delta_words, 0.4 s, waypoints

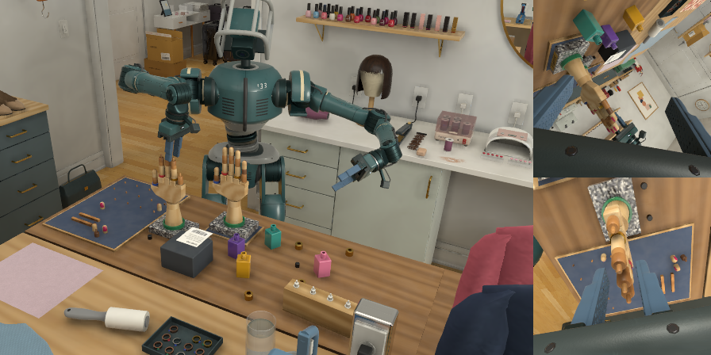R -275 672 1488, -15 99 7, -47 -1 -88, 30. L 260 748 1481, -84 38 -40, 3 -70 -72, 100. Base. Camera 960, 1 45 89, 100 -3 0

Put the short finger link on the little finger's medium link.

R left 65 up 10 near 11 tipnear 5 cw 14 tipright 1 L right 0 B500500500
